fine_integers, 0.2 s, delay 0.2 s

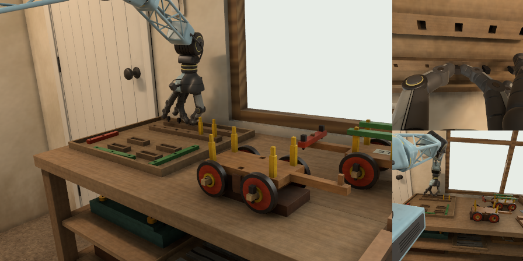R 935 173 869, -1 8 -100, -16 98 8, 6, tips 0 -16 175, 30 106 171, 0 13 178, -30 106 171. Camera 123 -890 1181, 60 76 -26, 77 -63 -6
93481,17341,86946,2467,-31225,-1272,550,0,-1601,17519,3034,10648,17057,0,1279,17775,-3034,10644,17130

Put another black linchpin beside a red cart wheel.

93509,17359,89338,2466,-31225,-1274,0,0,167,16728,3034,9989,17440,0,-1467,16339,-3034,10779,17007
